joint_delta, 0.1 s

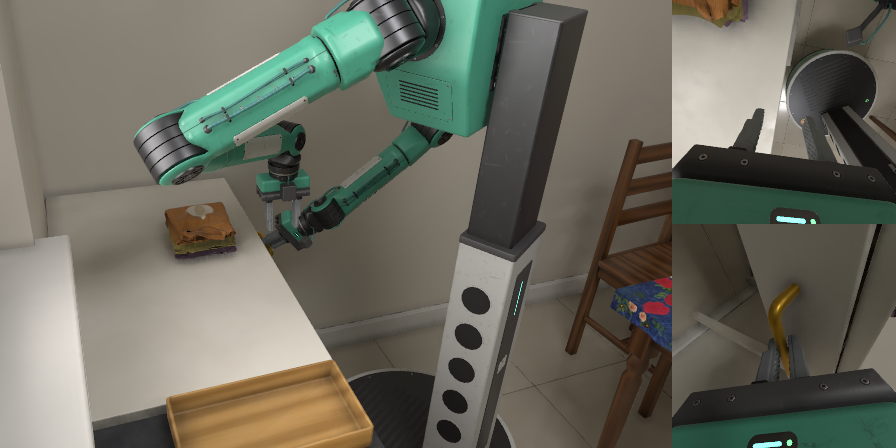R joints 23 13 -81 63 -47 -27 -12, 515 31 697, 70 42 -58, 33 53 78, 12. L joints 47 51 -96 127 44 -78 51, 322 194 907, -1 0 -100, -53 -85 0, 50. Torso joints 836. Base. Camera -490 1203 1633, 48 -73 -49, -81 -58 7

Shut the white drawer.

R505487505487497502504496 L500500500499500501499500 B500500500
